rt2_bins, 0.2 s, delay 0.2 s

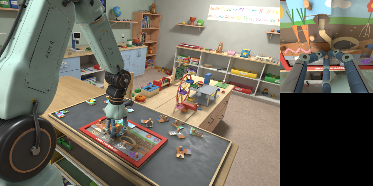R 61 -389 40, 1 0 -100, -84 54 -1, 10, tips 0 -13 146, 12 7 147, -10 6 146. Base. Camera -388 97 511, 53 -76 -39, -80 -60 8

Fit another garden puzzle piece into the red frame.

0 128 128 132 128 128 128 191 128 126 128 129 129 128 126 128 129 128 128 128
